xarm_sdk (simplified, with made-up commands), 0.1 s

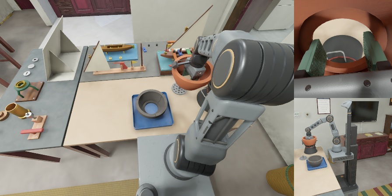R 434 -101 251, -1 4 -100, 98 18 0, 60. Base. Head -5 57. Camera 18 160 738, 54 -5 -84, -8 -100 0
arm.set_servo_cartesian([434.1, -100.7, 250.9, 179.9, -2.6, 100.2])
arm.set_gripper_position(541)
base.move(0.0, 0.0, 0.0)
head.move(-4.8, 57.1)

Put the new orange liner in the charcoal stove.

arm.set_servo_cartesian([432.3, -159.2, 270.2, 179.8, -2.0, 99.9])
arm.set_gripper_position(629)
